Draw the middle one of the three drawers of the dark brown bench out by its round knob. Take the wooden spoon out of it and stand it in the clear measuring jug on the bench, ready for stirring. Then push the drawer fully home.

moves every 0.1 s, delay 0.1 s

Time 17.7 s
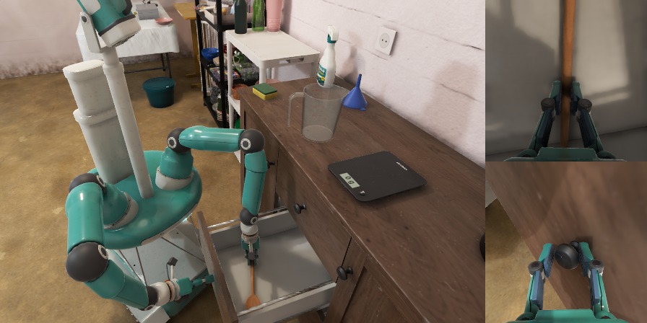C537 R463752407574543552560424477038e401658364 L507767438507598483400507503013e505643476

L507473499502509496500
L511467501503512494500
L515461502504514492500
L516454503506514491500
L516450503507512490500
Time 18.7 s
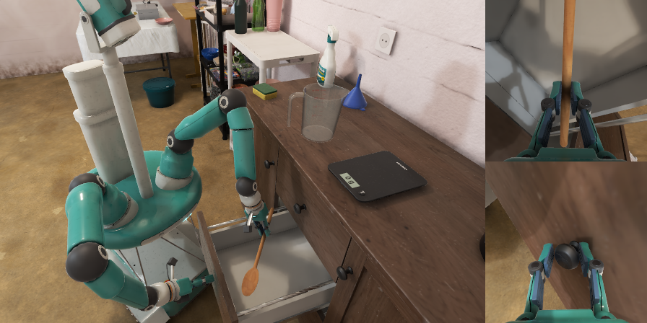C537 R463752407574543552560424477038e401658364 L518719442533594496413532538013e487608488

L500445510507500491500
L499445510506499491500
L499446511506499491500
L499446511506498491500
L499446511506498491500
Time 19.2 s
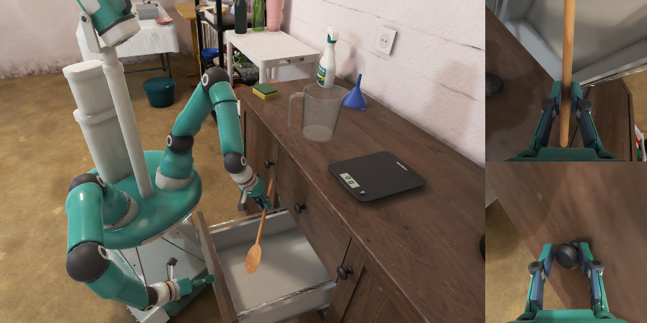C537 R463752407574543552560424477038e401658364 L517689448549587507419542541013e473595499

L500446512506498491500
L500446513506499491500
L502446514506499491500
L504446514506499491500
L505447515506499492500
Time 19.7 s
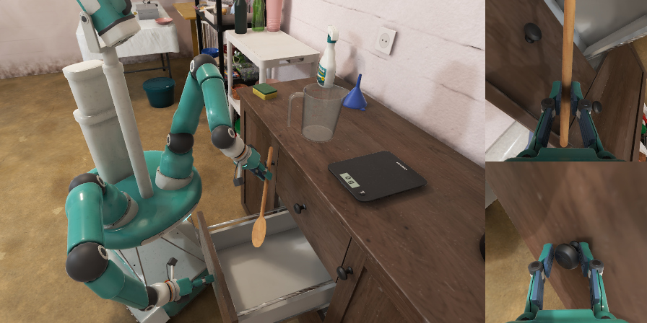C537 R463752407574543552560424477038e401658364 L518660456562576517426550545013e464589510

L507447515506499492500
L509447516505499492500
L509448517505499492500
L509448517505499492500
L510448517506500492500
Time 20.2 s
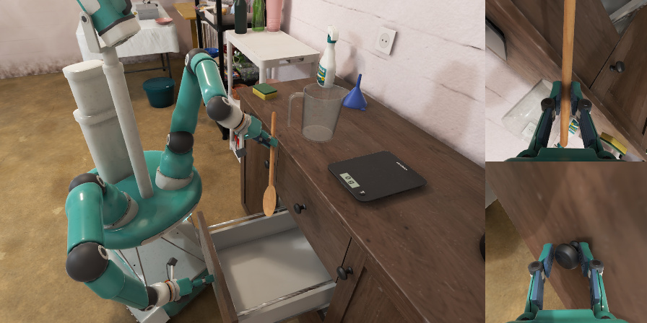C537 R463752407574543552560424477038e401658364 L522632465572565525433556549013e459587519

L511448517506500492500
L511448518506500492500
L510448518505500492500
L510448518505499492500
L511448518506499492500
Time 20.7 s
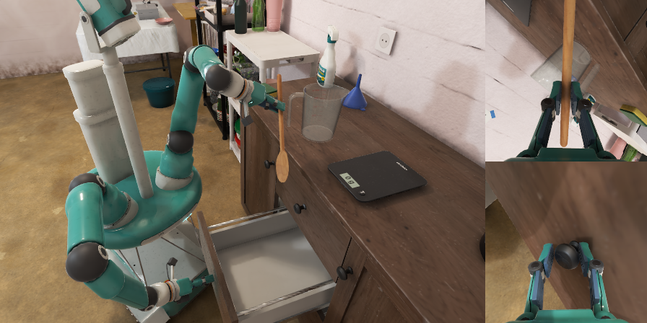C537 R463752407574543552560424477038e401658364 L527604475580552531441559555013e457587523

L511448518506500492500
L510448519506500492500
L510448519506500493500
L511449519506500493500
L511450520507499492500
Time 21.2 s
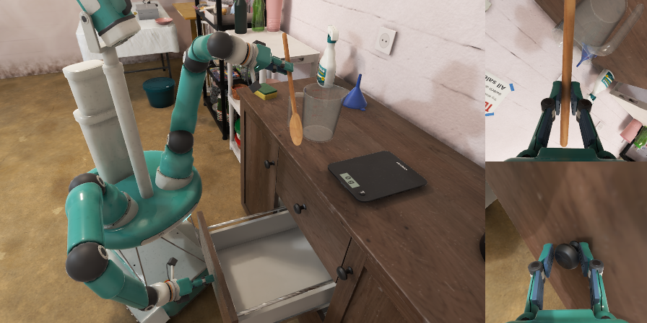C537 R463752407574543552560424477038e401658364 L533576485586538536448560561013e457587522

L512450522508499492500
L514451523509499492500
L516455528510499492500
L518461532512498492500
L520471534514497493500
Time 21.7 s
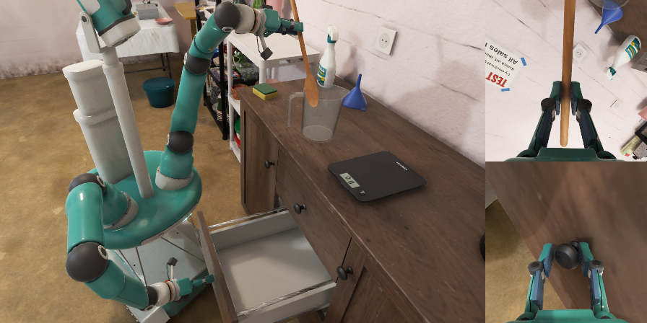C537 R463752407574543552560424477038e401658364 L541552500588519543454555570013e459587520

L520481532514497494500
L515490525511498496500
L510495516507499497500
L505498507504499498500
hold
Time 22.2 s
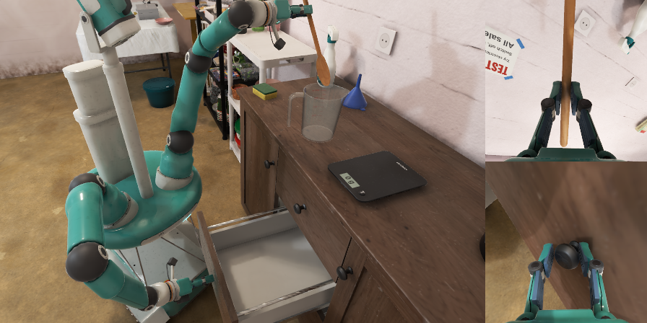C537 R463752407574543552560424477038e401658364 L548546512587505549455546576013e458588525

L501499499
hold
hold
hold
hold
L501508499
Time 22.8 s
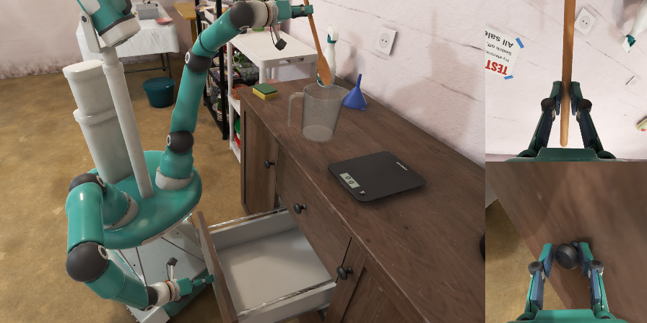C537 R463752407574543552560424477038e401658364 L548546512587505549455546576013e459588525

L501518498
L502529497
L503537496500500500500
L504541496
L504542496500500500500
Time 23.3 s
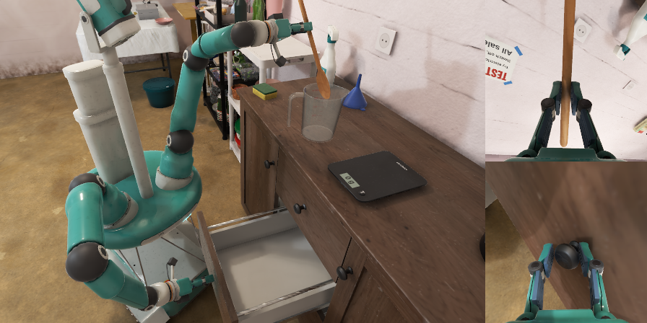C537 R463752407574543552561424477038e401658364 L549563511587503549455546577013e455588532

L504542496
L504542496
L503541497
L503538497
L503529497
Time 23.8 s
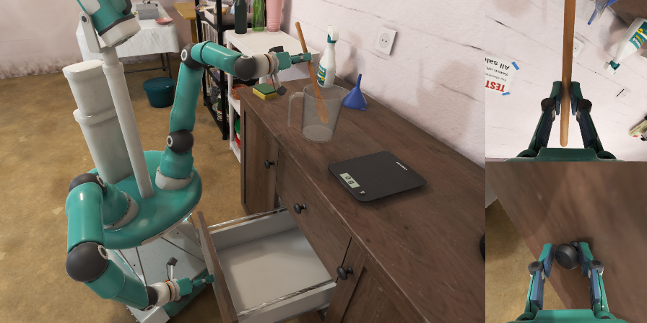C537 R463752407574543552561424477038e401658364 L551586509587503549455546577013e453589535

L502520498
L501514498
L501511499
L501510499
L501508499500500500540
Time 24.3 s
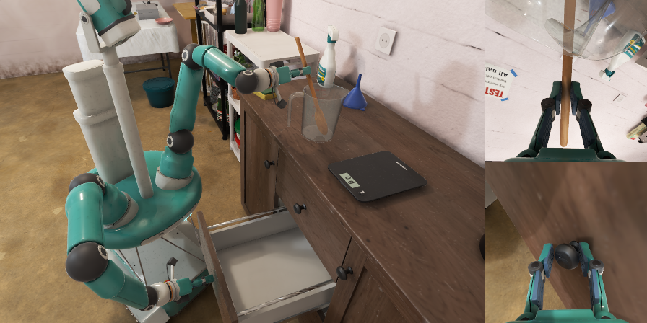C537 R463752407574543552561424477038e401658364 L552595508587503549455546577013e454588534

L501505499500500501540
L502504499501500502540
L502503498501500502540
L500499499501500501540
L500498500500500500500
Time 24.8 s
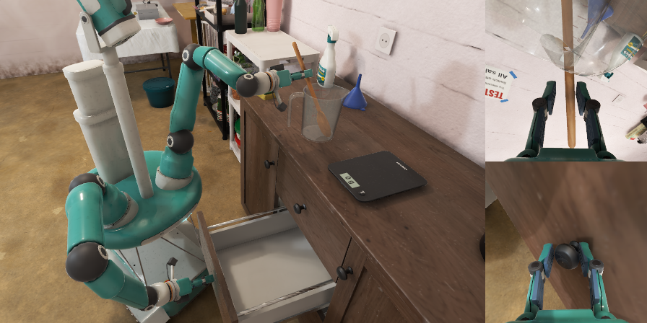C537 R463752407574543552561424477038e401658364 L552596508587504549455545577044e454588534

L500499500
hold
hold
hold
R507504504 L493499495
R517503508 L483498489
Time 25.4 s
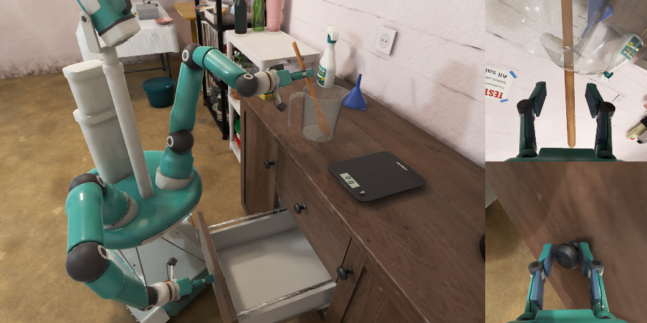C537 R463752407574543552561424477038e401658365 L551596508587504549455546577060e454588534

R529503512 L473495483
R538503515 L466492480
R543503517 L463489479
R545503518 L466488480
R545502518 L474490484
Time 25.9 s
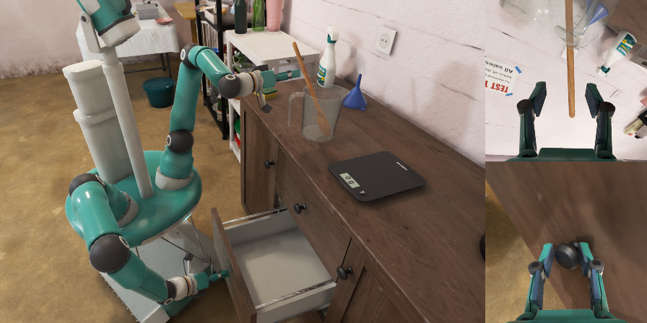C537 R482752414574543552561424477038e418659374 L534592498587504549455546577060e453589535

R545502517 L483493489
R545502517 L492496494
R545502517
R545502517 L500499500
R545501517
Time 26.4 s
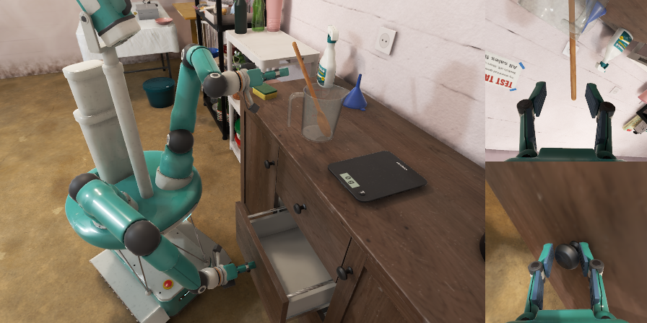C537 R507752423574543552561424477038e433663389 L528590494587504549455546577060e454588534

R545501516
R544501516
R543501516
R540501515
R533500512
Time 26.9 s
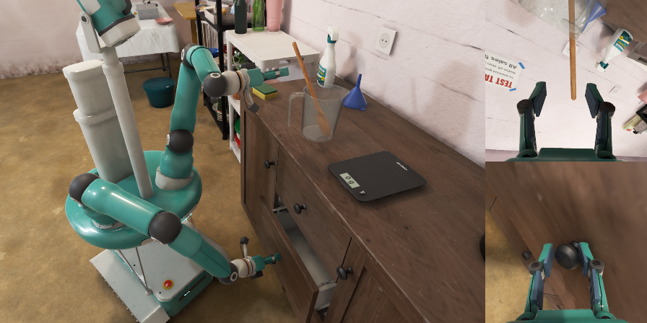C537 R531752431573543553561424477038e443673404 L528590494587504549455546577060e454588534

R524500509
R517500506
R514500505
R513500504
R512500504501501500500
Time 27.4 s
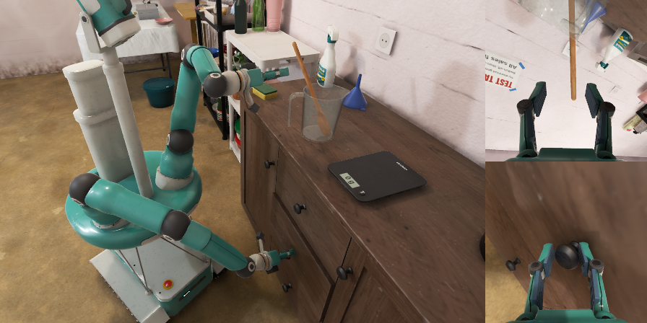C537 R542752435573544553562425477038e445681412 L528590494587504549455546577060e454588534

R511500504
R509500503
R510500503
hold
hold
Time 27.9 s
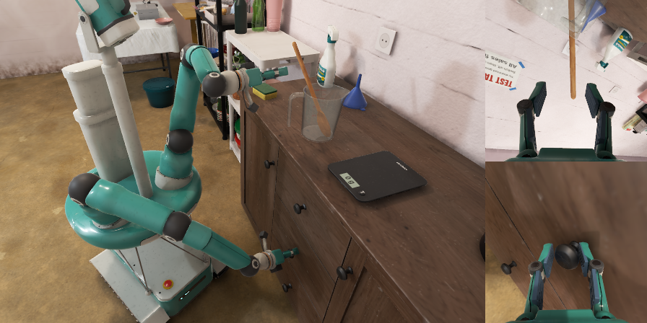C537 R545752436573544553562425477038e445684414 L527590495587503549455546577060e454588534

R501501500500500500500
hold
hold
hold
hold
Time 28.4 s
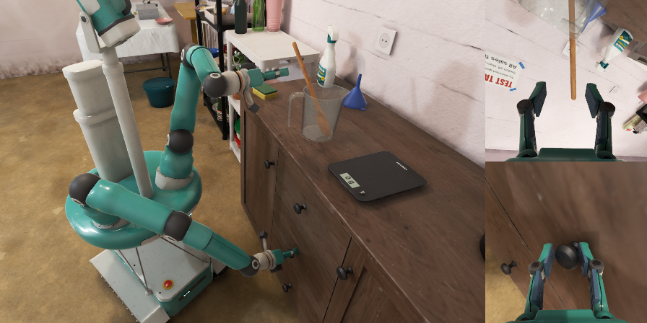C537 R545752436573543553562425477038e445683413 L528590494587503549455546577060e454588534

R501501500500500501515
hold
hold
hold
hold
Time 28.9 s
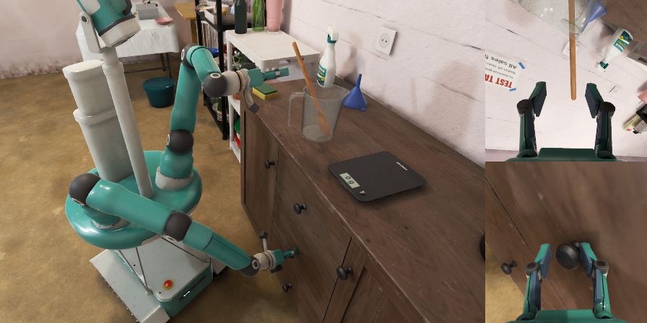C537 R545753436573544553562425477053e445684414 L528590494587504549455546577060e454588534

R501498499500500500500
R499497499
R494495495
R488491490
R478487484
